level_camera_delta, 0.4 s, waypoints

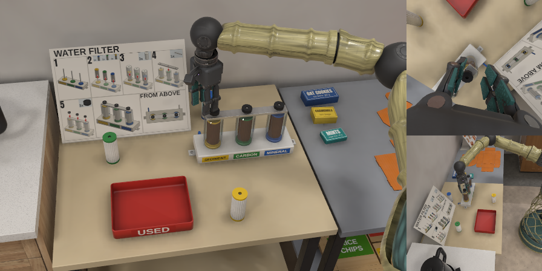R 25 922 1088, 0 100 0, -58 0 81, 42. Camera 1132, 2 70 72, 100 -2 0

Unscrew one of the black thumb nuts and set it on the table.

R529501507500520500503
